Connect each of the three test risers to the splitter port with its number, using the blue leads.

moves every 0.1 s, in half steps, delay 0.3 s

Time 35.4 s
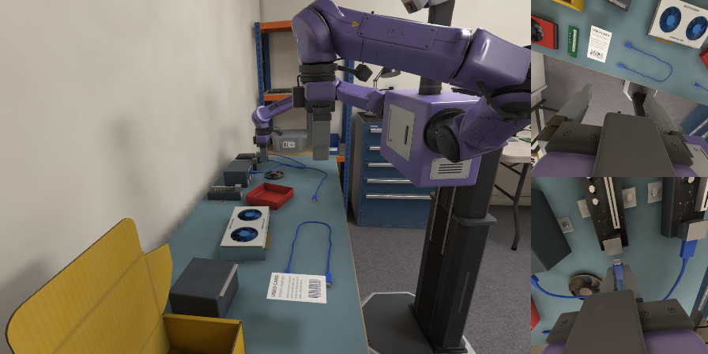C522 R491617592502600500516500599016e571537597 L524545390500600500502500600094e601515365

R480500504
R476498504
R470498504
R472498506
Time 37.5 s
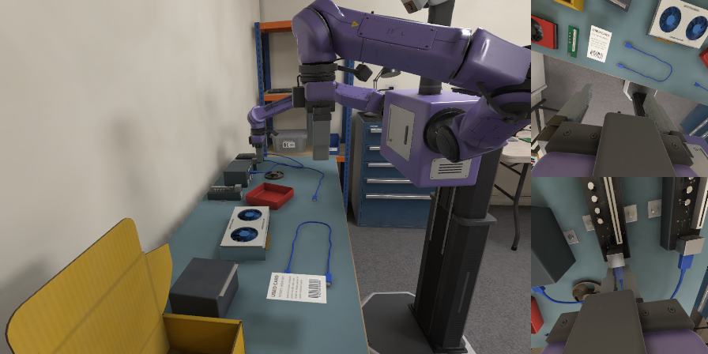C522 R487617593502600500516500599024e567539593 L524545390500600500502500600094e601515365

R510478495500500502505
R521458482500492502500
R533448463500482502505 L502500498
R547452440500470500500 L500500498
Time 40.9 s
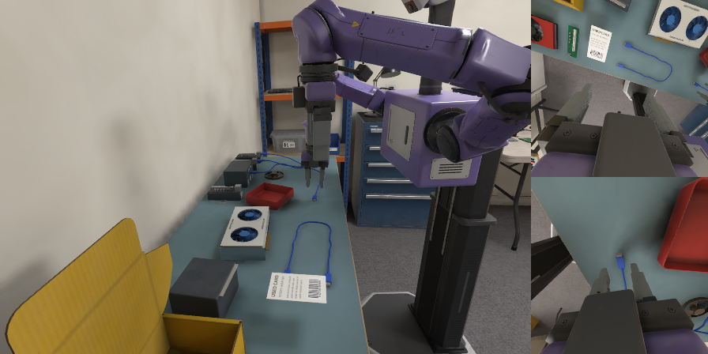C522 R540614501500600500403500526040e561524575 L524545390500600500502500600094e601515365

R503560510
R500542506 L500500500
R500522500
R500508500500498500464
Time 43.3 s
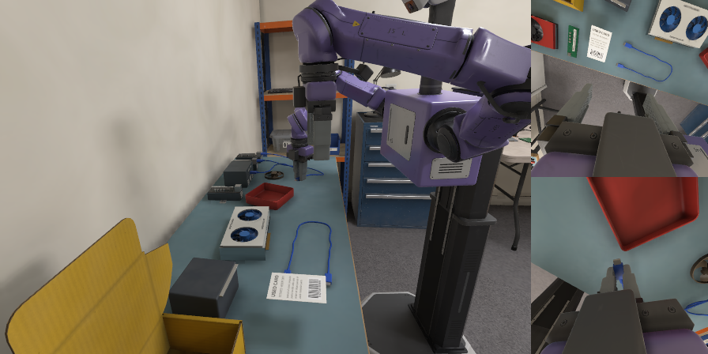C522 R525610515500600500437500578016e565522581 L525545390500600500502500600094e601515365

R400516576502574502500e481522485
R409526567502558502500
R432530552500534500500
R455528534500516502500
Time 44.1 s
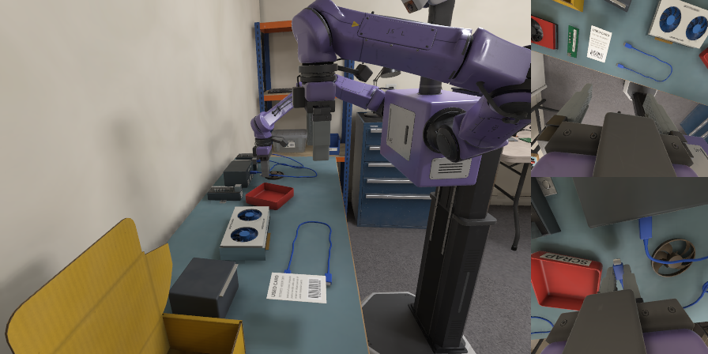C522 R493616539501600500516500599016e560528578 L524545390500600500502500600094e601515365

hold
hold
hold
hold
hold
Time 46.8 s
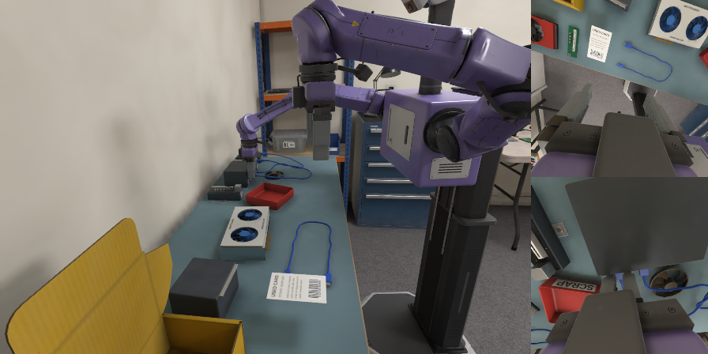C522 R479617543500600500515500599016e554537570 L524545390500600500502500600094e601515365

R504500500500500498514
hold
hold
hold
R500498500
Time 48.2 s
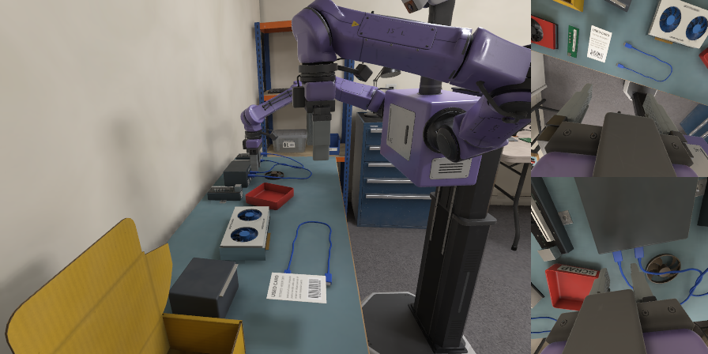C522 R485606542500600500515500599040e559528574 L524545390500600500502500600094e601515365

R534448495
R518474497
R508488499500500498503
hold
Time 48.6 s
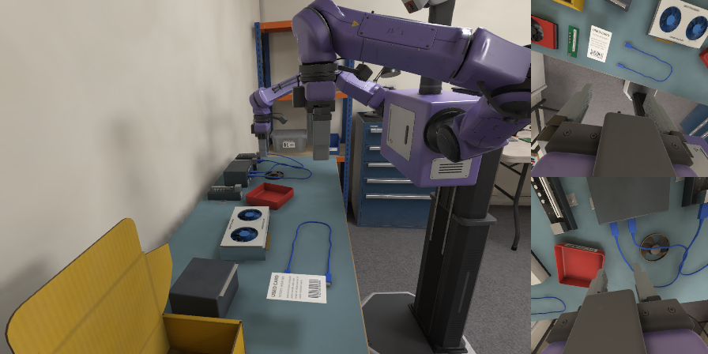C522 R495591541500600500515500599048e567518580 L524545390500600500502500600094e601515365

R500500500500500500500
hold
hold
hold
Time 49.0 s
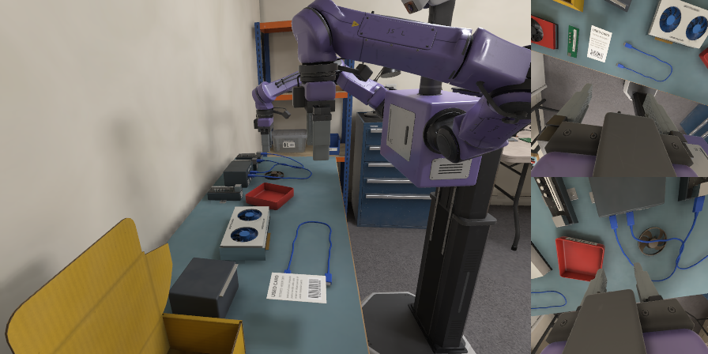C522 R497587540501600500515500599051e569516581 L524545390500600500502500600094e601515366

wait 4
B501500504
B504500514
R498500498 B508500529
L500502496 B512500543
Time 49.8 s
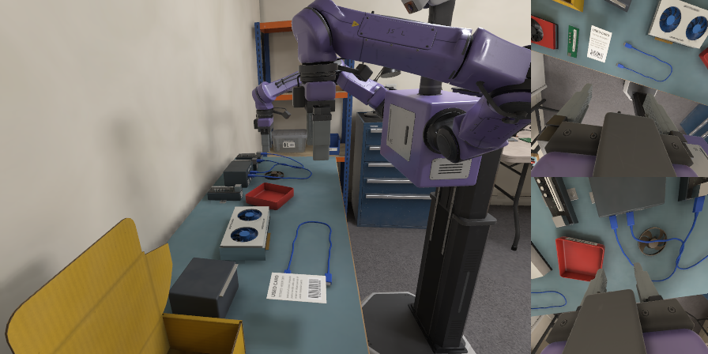C522 R497588540500600500515500599051e569516581 L524545390500600500502500600094e601515366

R495500492 B515501555
L502502494 B517501565
B519501571
B520501575
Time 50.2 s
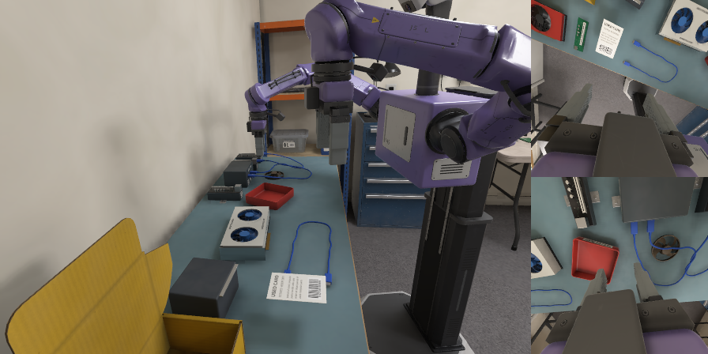C522 R489588527500600500506500600051e559516575 L530545380500600500493500600094e607515363

B521501577
B520501575
B518501569
B515501560
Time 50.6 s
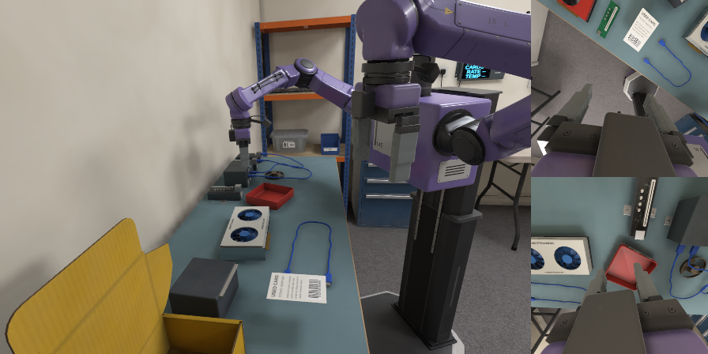C522 R476587494500600500486500599051e535516557 L547545359500600500472500596094e625516359

B512501549
B509501535
R500500504 L498498504 B505500520
R498500504
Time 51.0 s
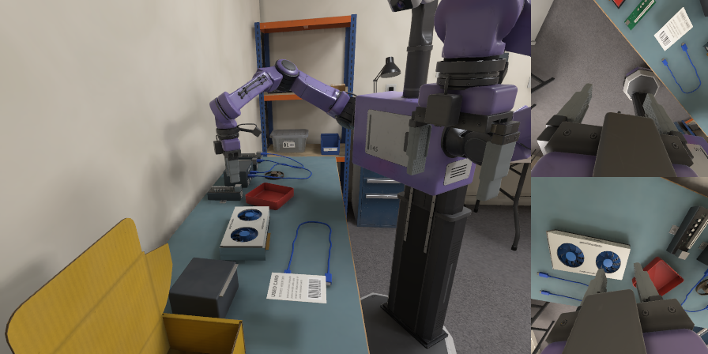C522 R470588463500600500467500595051e516516534 L565546343500600500455500589094e642516358

R498500506 L496498504
hold
hold
hold
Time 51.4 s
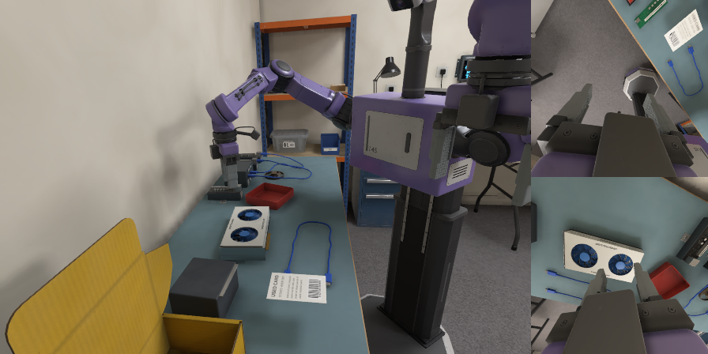C522 R469588455500600500463500593051e510516526 L570546340500600500451500587094e648516358

L500502498
hold
hold
hold
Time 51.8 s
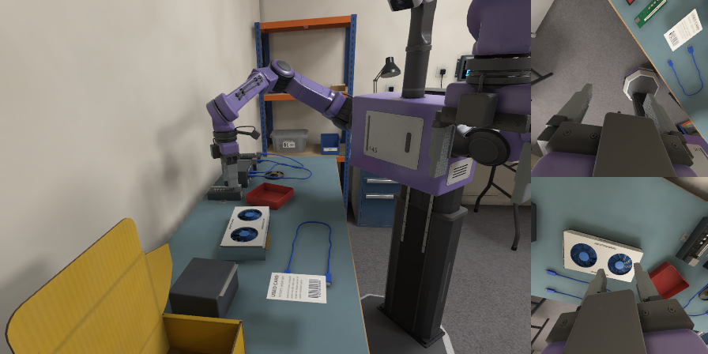C522 R469587455500600500463500593051e510516527 L570545340500600500451500587094e648515358

R509504487500494500500
R518510471500484500497
R536520445500470500500
R550528424500458500500
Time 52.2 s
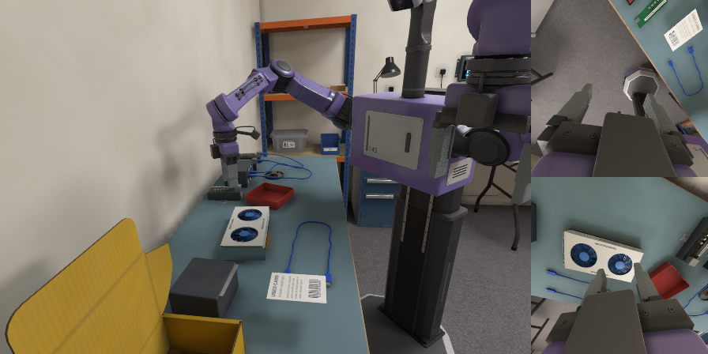C522 R469587455500600500463500593051e510516527 L570545340500600500451500587094e648515358

R563536405500450500500e495522434
R568538396500446500496e496530424
R568540394500444500500e500534420
R568538394498442500500e507534415
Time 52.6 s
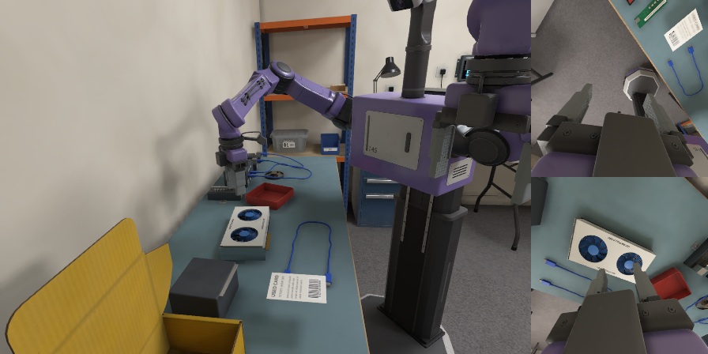C522 R476591445500600500446500584048e510517521 L570545340500600500450500587094e648515358

R568538394498442500500e511538413
R570538394498442500497e517542410
R570540394498444500500e523548408
R568544396498448500500e531552407
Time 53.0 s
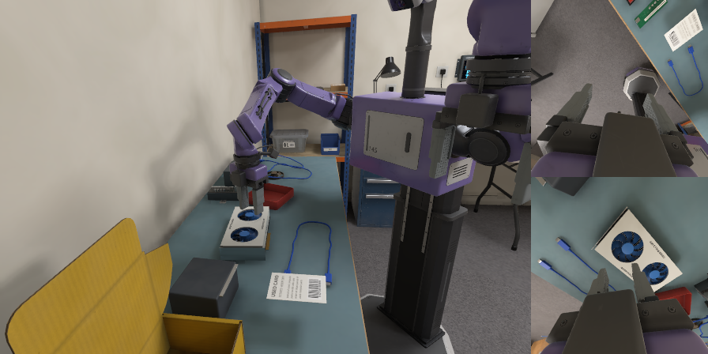C522 R487598427500600500421500561044e510522507 L570545340500600500451500587094e648515358

R563550403498458502500e537554409
R555552411498470502500e540556419
R543546432
R529536456498494500500
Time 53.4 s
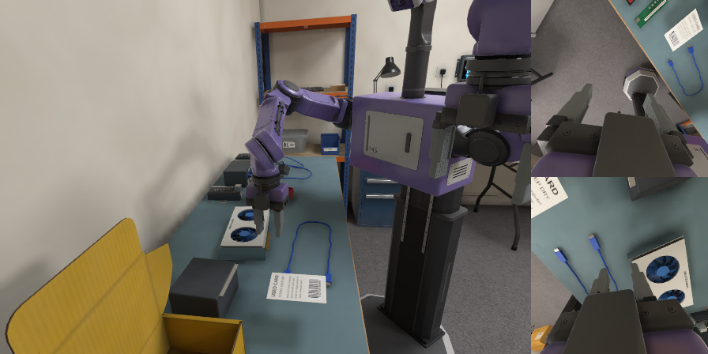C522 R499605408501600500405500531041e514531490 L570545340500600500451500587094e648515358

R514520479
R503510492500500500500
hold
hold
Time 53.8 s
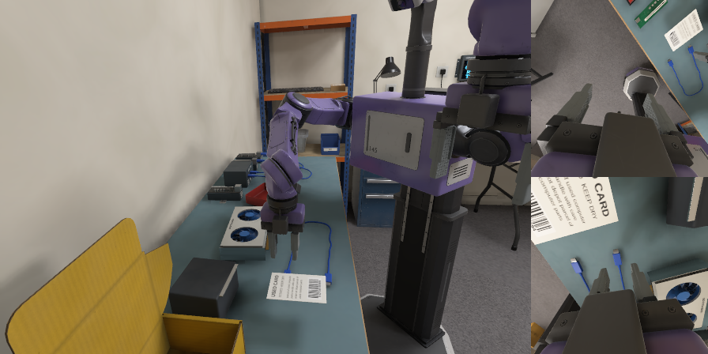C522 R507613397500600500402500522041e520539478 L570545340500600500451500587094e648515358

R500500500
hold
hold
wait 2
R500498502
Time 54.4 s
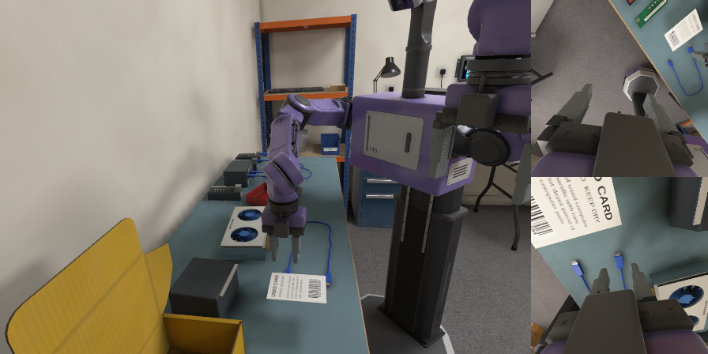C522 R507614396500600500402500522041e521540477 L570545340500600500451500587094e648515358

hold
hold
R500500502
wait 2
R502514504500500500497
R502532506
R505556510
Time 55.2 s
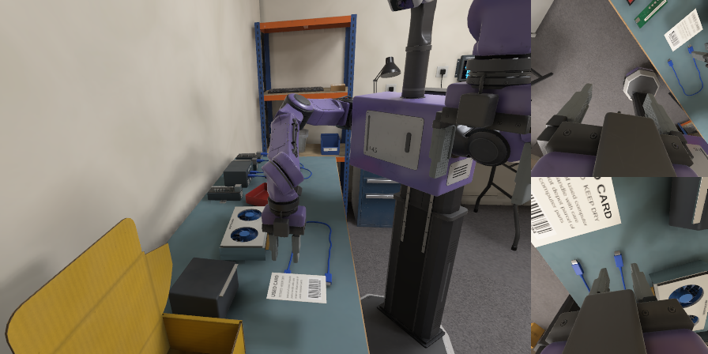C522 R507614396500600500402500522041e521540477 L570545340500600500451500587094e648515358

R503568510
R503560508
R502542504
R500520502498500500500
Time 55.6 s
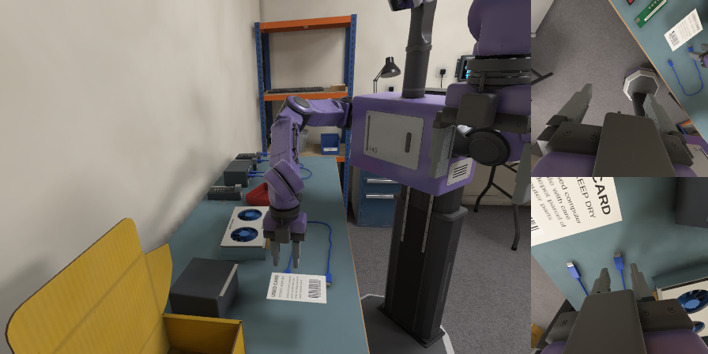C522 R507620397500600500402500522038e520542477 L570545340500600500451500587094e648515358

hold
hold
R500500500
hold
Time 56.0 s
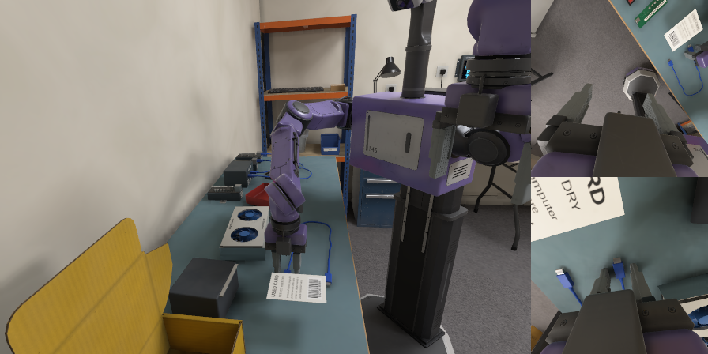C522 R508627398500600500402500522038e520545477 L570545340500600500451500587094e648515358

R500500500500500500462
hold
hold
hold
R500492500
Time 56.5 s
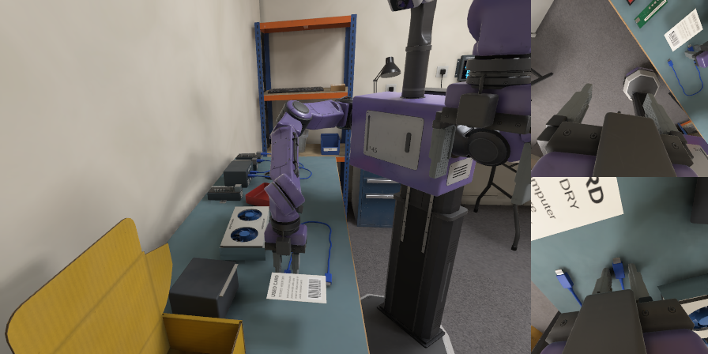C522 R508627398500600500402500522017e520545477 L570545340500600500451500587094e648515358

R500482502
R500458506500504500500e493476513
R499428514500512500500e488458523
R498402524500520500500
R497384534500526500500
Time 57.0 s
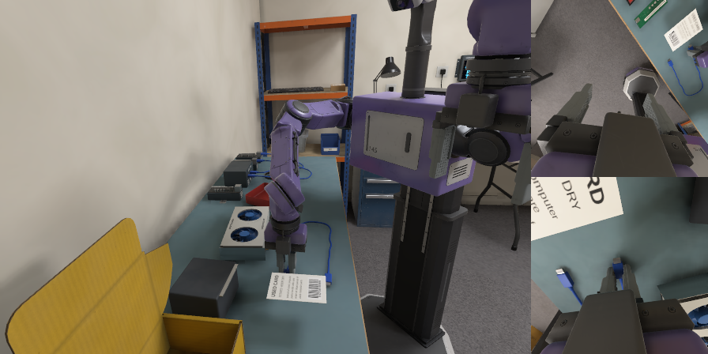C522 R508626398500600500402500522016e520545477 L570545340500600500451500587094e648515358

R498388548502530498500
R497404566502534498500
R495436591502534498500e479430586
R493466613502536500500e472442605
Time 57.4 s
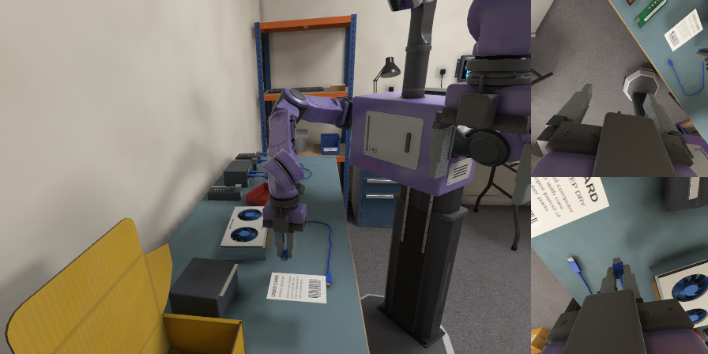C522 R507611401499600499405500531016e518535483 L570545340500600500451500587094e648515358

R490488629502534500500
R489498635502534498500
R491502637502534498500
R491502639502536498500e496470623
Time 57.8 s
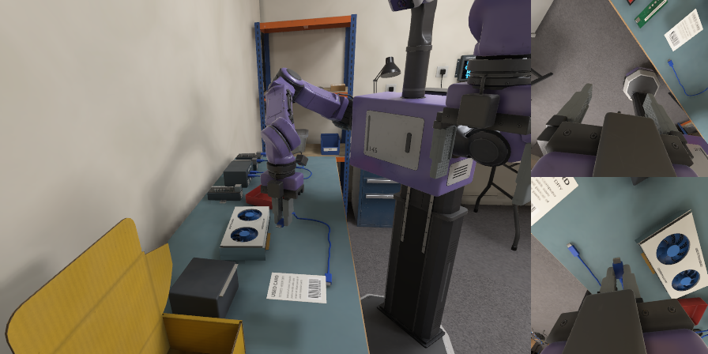C522 R507598415499600499413500550016e515521497 L570545340500600500451500587094e648515358

R491502639502536500500e500478626
R491502639502534500500e506488628
R491504639502534498500e516494627
R491504639502534498500e524502630
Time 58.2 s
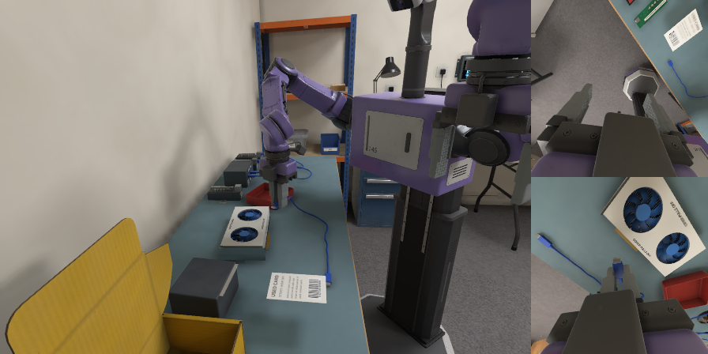C522 R505598439500600499426500567016e512514518 L570545340500600500451500587094e648515358

R491504639502534498500e531512632
R491502639502534500500e537524634
R491504639502534500500e545538635
R491502639502536500500e549572641
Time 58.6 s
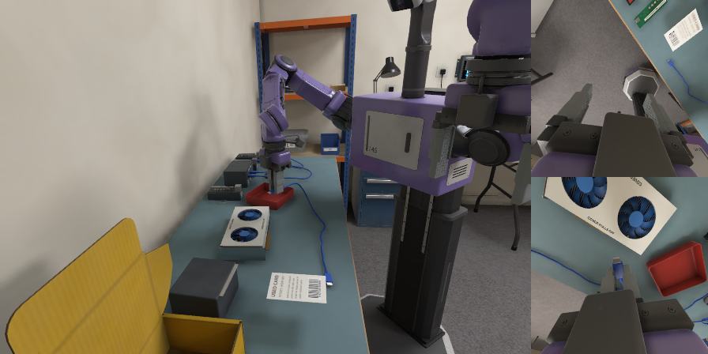C522 R503598463500600499441501581016e515512541 L570545340500600500451500587094e648515358

R492504629502532498500e547612637
R493504615502528498500e546644623
R494504601504524500500e542672595
R495502593504524500500e543708565
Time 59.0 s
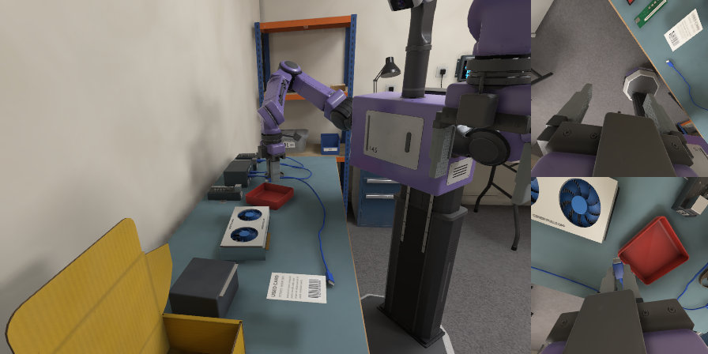C522 R502598487500600499459501591016e522519566 L570545340500600500451500587094e648515358

R495502593504524500500e553710540
R492504599502524500500e568664525
R491506615504528500500e584604525
R490504629504532500500e597560530
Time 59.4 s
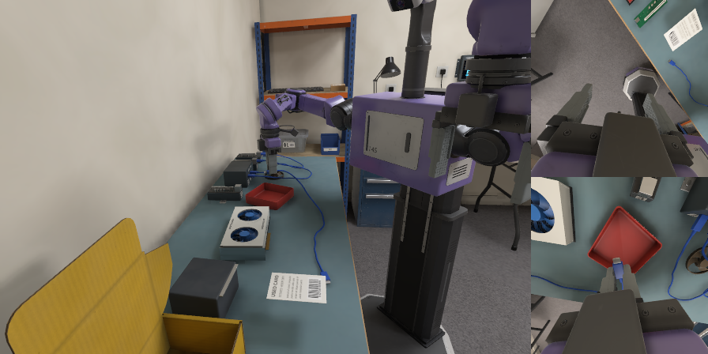C522 R501598506500600498474502597016e530550585 L570545340500600500451500587094e648515358

R491504637504534500500e601534532
R491504641504534500500e601512530
R491514635504532498500e592502527
R492526625504528498500e584496519
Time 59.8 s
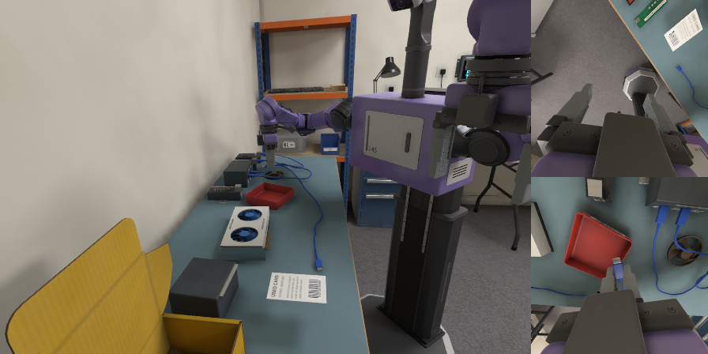C522 R499599524500600498490502600016e544574589 L570545340500600500450500587094e648515358

R492552605502520498500e573518506
R495572585502512500500e564530497
R497576558e547536490
R497562538
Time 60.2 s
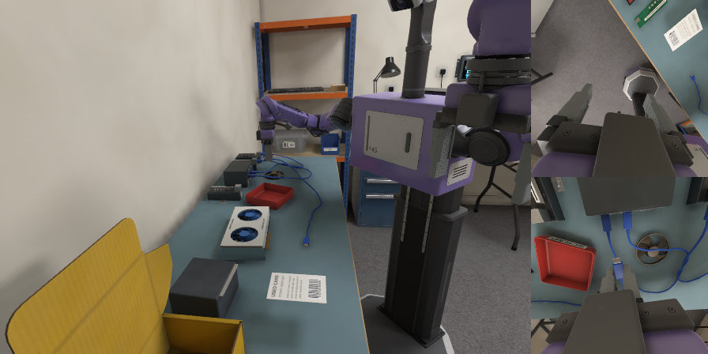C522 R498601547500600499510501600016e561577594 L570545340500600500451500587094e648515358

R500536520
R501518510
hold
hold
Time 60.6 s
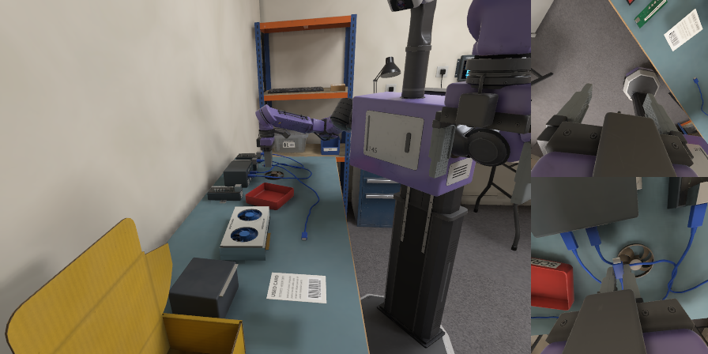C522 R497613559500600499515501599016e570582593 L570545340500600500451500587094e648515358

hold
hold
hold
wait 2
R478498506500502500500
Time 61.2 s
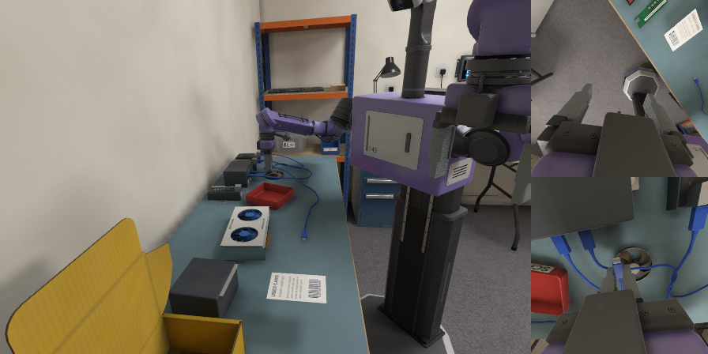C522 R497615561500600500515500599016e572583592 L570545340500600500451500587094e648515358

R457500511
R449506514
R457516511
R466514507e475508494
R472506504e475506494
R478500504
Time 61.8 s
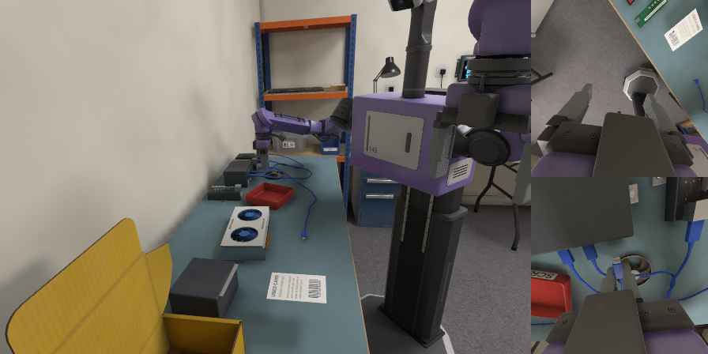C522 R492615562501600499516501599016e567582592 L570545340500600500450500587094e648515358

R484500503
R488500501
R488500501
R484498501
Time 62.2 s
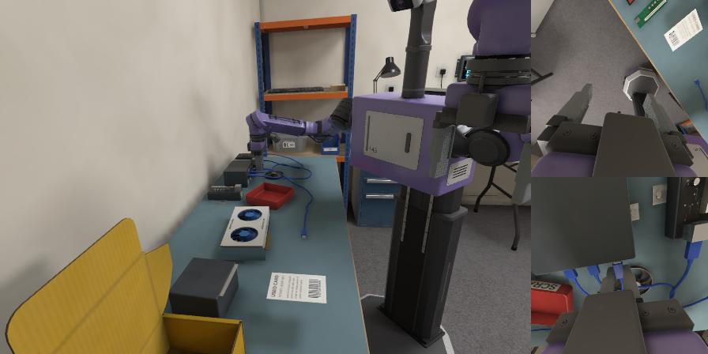C522 R486617563500600499516500599016e562583592 L570545340500600500451500587094e648515358

R480500504
R474500504
R472500506
R474500506
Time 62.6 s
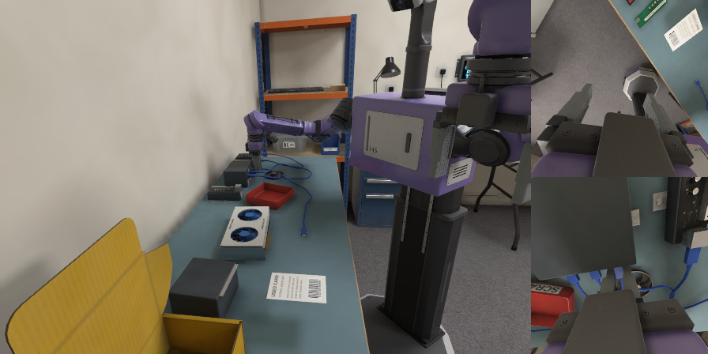C522 R484617563501600499516501599016e561582592 L570545340500600500451500587094e648515358

R480500506502500504500
R488500503
R496500502
R500500502
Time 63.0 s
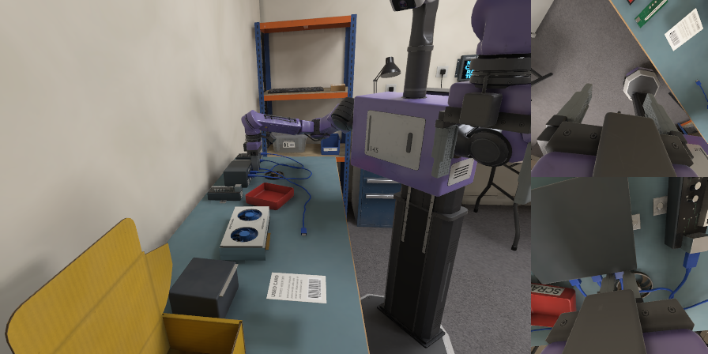C522 R483617564502600499516501599016e558581592 L571545340500600500451500587094e648515358

R504500500
hold
hold
hold
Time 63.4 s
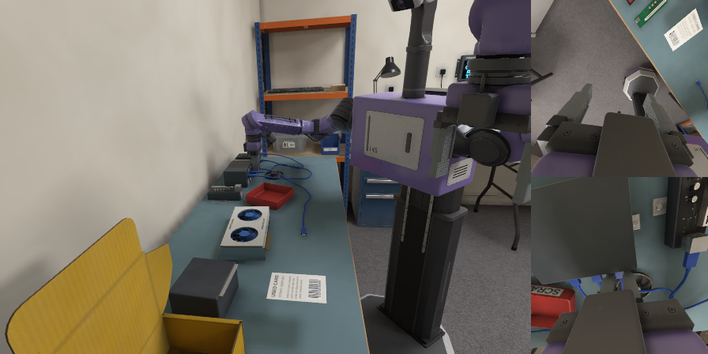C522 R483617564501600500516500599016e559581592 L570545340500600500451500587094e648515358

R504498498500500500514
hold
hold
hold
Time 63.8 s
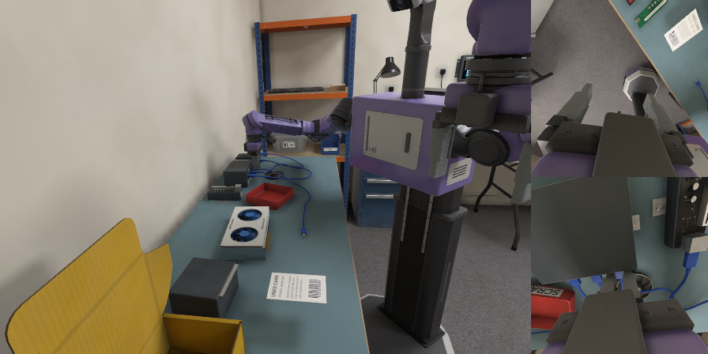C522 R483617564500600500516500599016e560581592 L570545340500600500450500587094e648515358

hold
hold
R500498500
R504488500
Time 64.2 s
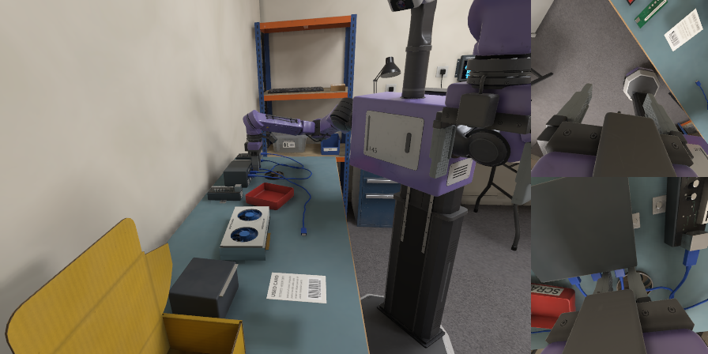C522 R483617564500600500516500599030e560581592 L570545340500600500450500587094e648515358

R510476495500498500506
R520458478500490500500e502486506
R531448455500482500505e496480506
R536452425500468500500
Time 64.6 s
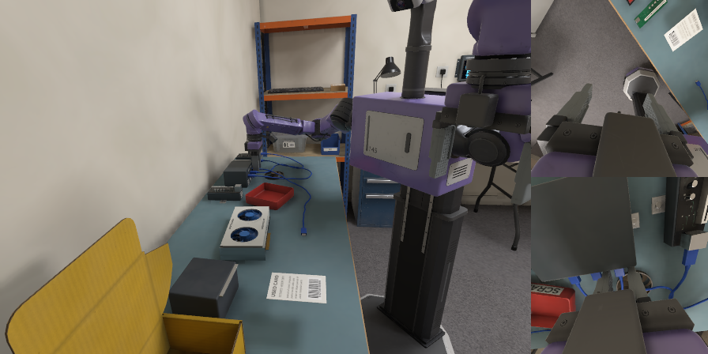C522 R484616564500600500516500599030e560581592 L570545340500600500451500587094e648515358

R538466399500456500500
R539484381500448498500
R540494372498446498500e451476494
R542500370498446498500e441476489
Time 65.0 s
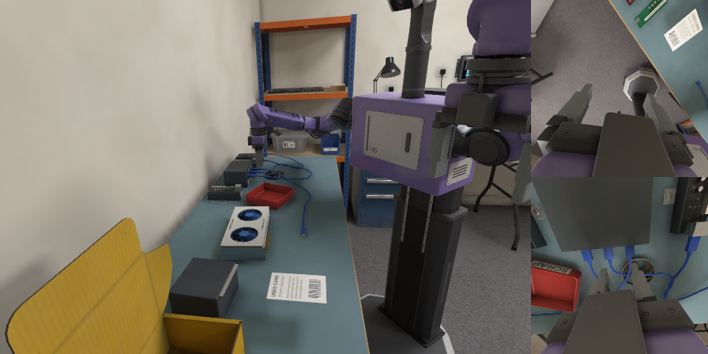C522 R489608555499600500503500600040e560578593 L570545340500600500451500587094e648515358

R542500368498444500500
R542500368500444500500
R540500368500444500500
R540500370498444498500
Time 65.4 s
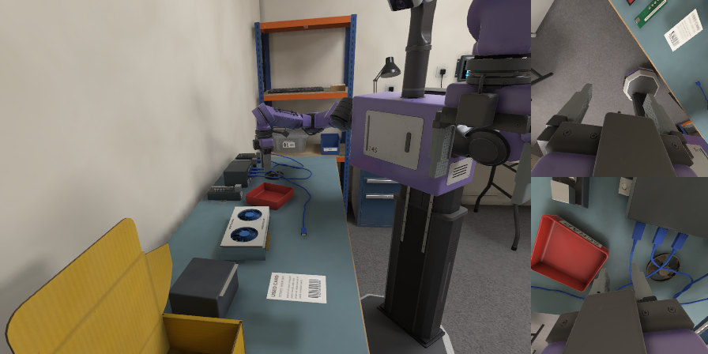C522 R496606533500600500471500596040e552573593 L570545340500600500451500587094e648515358

R540500370498444498500
R540500372498444500500
R540498370498444500500
R540500368496444500500
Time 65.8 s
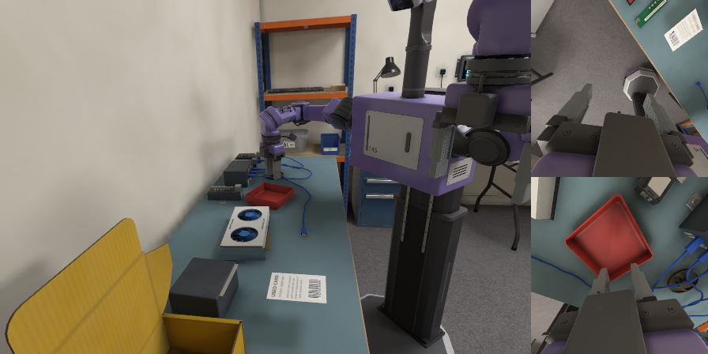C522 R502606510500600501441499580040e536560588 L570545340500600500451500587094e648515358

R540500366496444498500e429410367
R540500366496444498500e439438362
R540500368498444500500e449456358
R540502368498446500500e457474359
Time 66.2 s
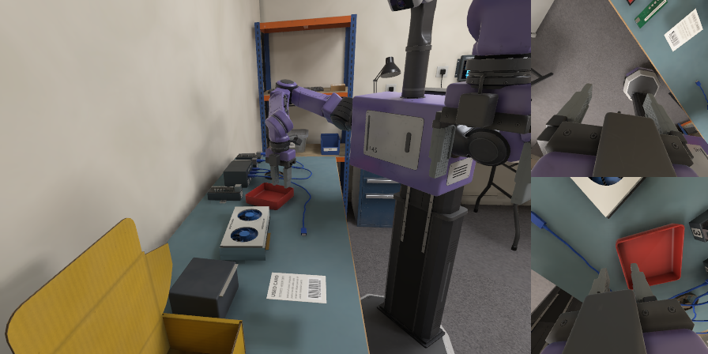C522 R509606487500600501417499556040e519535571 L570545340500600500451500587094e648515358

R540506370496448500500
R538518377496458498500
R533532391496470498500
R523536416498484500500
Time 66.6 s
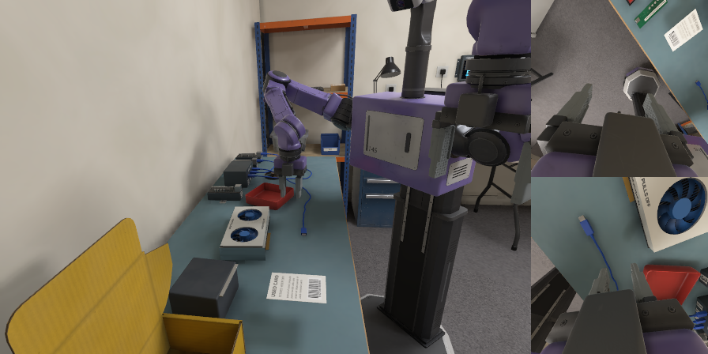C522 R516607465500600502403499526040e509525546 L570545340500600500451500587094e648515358

R516532445e493518440
R506520469e495516468
Re497510490
R500502496
